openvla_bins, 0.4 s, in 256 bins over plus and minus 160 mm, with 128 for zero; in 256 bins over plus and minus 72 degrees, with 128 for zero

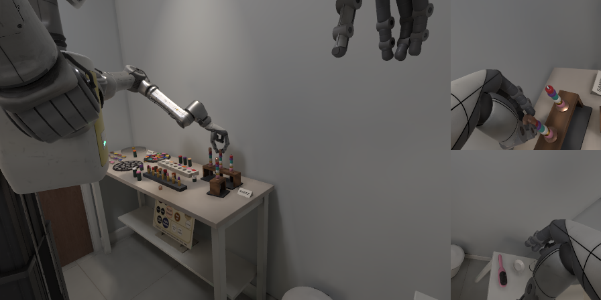R 198 -141 334, 2 96 27, 91 -13 40, 104, tips 9 -10 133, 25 112 135, 7 113 135, -11 113 131. L -27 1 1196, 2 96 28, -97 9 -23, 11, tips 16 -37 134, 26 -65 135, 7 -63 135, -11 -45 61. Base. Camera 1298, -2 -96 -27

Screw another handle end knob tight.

128 128 128 128 128 128 255 128 128 128 128 128 128 128 128 128 128 128 128 129 128 127 126 63 110 34 128 132 128 128 125 128 128 125 128 128 128 128 128 128 128
